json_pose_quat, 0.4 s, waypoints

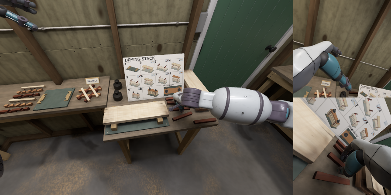R 618 -277 884, 1 -27 -96, 100 5 0, 31, tips 22 32 153, 30 84 154, 6 84 155. L 715 357 1381, 44 -73 -52, -90 -36 -26, 119, tips 21 14 152, 30 -130 154, 6 -130 154. Base. Camera 184 -9 1465, 68 -7 -73, -11 -99 0
{"right": {"position": [0.618, -0.277, 0.884], "rotation": [0.100, 0.681, 0.719, -0.094], "gripper": 0.031, "thumb": [0.022, 0.032, 0.153], "index": [0.030, 0.084, 0.154], "middle": [0.006, 0.084, 0.155]}, "left": {"position": [0.715, 0.357, 1.381], "rotation": [0.172, 0.684, -0.541, 0.459], "gripper": 0.119, "thumb": [0.021, 0.014, 0.152], "index": [0.030, -0.130, 0.154], "middle": [0.006, -0.130, 0.154]}, "base": [0.000, 0.000, 0.000]}

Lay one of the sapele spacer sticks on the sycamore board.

{"right": {"position": [0.618, -0.278, 0.883], "rotation": [0.098, 0.681, 0.720, -0.093], "gripper": 0.022, "thumb": [0.022, 0.037, 0.153], "index": [0.030, 0.079, 0.154], "middle": [0.006, 0.079, 0.155]}, "left": {"rotation": [0.171, 0.686, -0.540, 0.457]}}
